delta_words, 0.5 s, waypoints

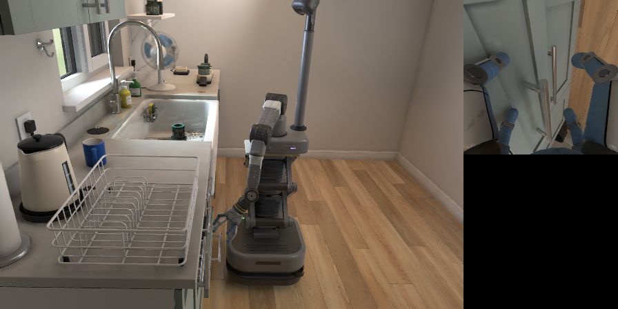R -19 982 1354, -58 80 -17, 60 27 -76, 97, tips 0 -55 123, 54 0 123, 0 55 123, -55 0 123. Camera 1035, 1 40 92, 100 -3 0

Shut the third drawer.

R left 42 tipleft 1 open 2t500497499i500500500m500500500r500500500
